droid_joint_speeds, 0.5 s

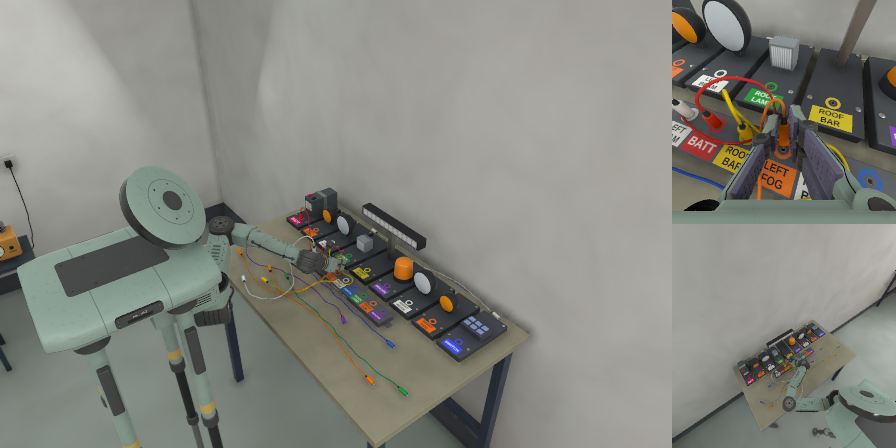R joints -64 99 89 130 -42 -84 88, 780 56 65, 77 28 -57, 34 -94 0, 12. Torso joints 617. Base. Camera -169 -1246 1301, 49 68 -55, 81 -59 -1

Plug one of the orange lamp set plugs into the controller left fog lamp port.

[0.00, -0.02, 0.04, 0.02, 0.04, -0.01, -0.03, 1.00, 0.000, 0.000, 0.000, 0.000]
